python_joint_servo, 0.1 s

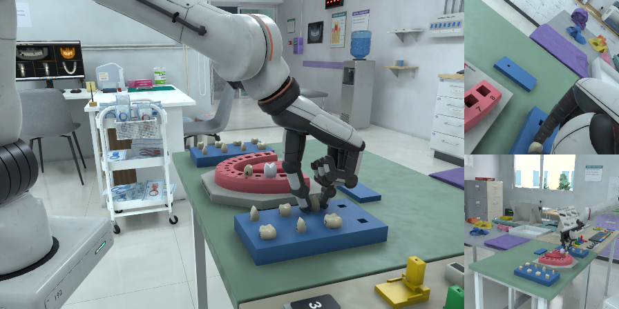R joints 5 7 109 19 40 -58, 644 32 50, 1 0 -100, 92 39 0, 2, tips 21 48 177, 22 82 178, 9 62 103, -14 57 91, -30 56 82. Torso joints 355. Base. Camera 571 -543 301, -12 95 -28, 99 12 -2
arm.servo_j([0.084, 0.121, 1.894, 0.340, 0.690, -1.017])
arm.gripper.move(0.002)
arm.move_thumb(0.021, 0.048, 0.177)
arm.move_index(0.022, 0.082, 0.178)
arm.move_middle(0.009, 0.062, 0.103)
arm.move_ring(-0.014, 0.057, 0.091)
arm.move_little(-0.030, 0.056, 0.082)
torso.move(0.355)
base.move(0.000, 0.000, 0.000)

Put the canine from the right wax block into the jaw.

arm.servo_j([0.085, 0.123, 1.892, 0.339, 0.691, -1.017])
arm.gripper.move(0.000)
arm.move_thumb(0.024, 0.066, 0.171)
arm.move_index(0.025, 0.065, 0.172)
arm.move_middle(0.009, 0.062, 0.098)
arm.move_ring(-0.014, 0.057, 0.087)
arm.move_little(-0.029, 0.057, 0.078)
